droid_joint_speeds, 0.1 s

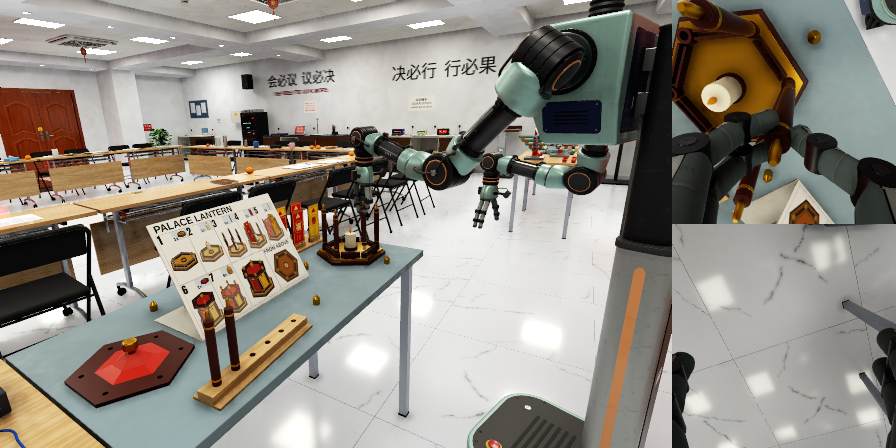R joints 7 15 94 15 -100 -89, 453 -320 828, 0 0 -100, 0 100 0, 126, tips 0 -75 146, 12 74 147, -12 74 147. L joints 38 -3 71 -1 -106 -19, 615 211 948, 5 -2 -100, -93 35 -6, 6, tips 0 11 144, 12 -12 146, -12 -11 146. Torso joints 791. Base. Camera -262 1065 1249, 74 -62 -28, -65 -76 -3

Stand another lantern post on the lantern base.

[0.00, 0.00, 0.01, 0.00, 0.00, 0.00, 0.00, 0.000, 0.000, 0.000, 0.000, 0.000, 0.000, 0.000, 0.000, 0.000, -0.19, -0.04, 0.29, -0.06, 0.09, -0.01, 1.00, 0.000, 0.000, 0.000, 0.000, 0.000, 0.000, 0.000, 0.000, 0.000, 0.000, 0.000, 0.000, 0.00]
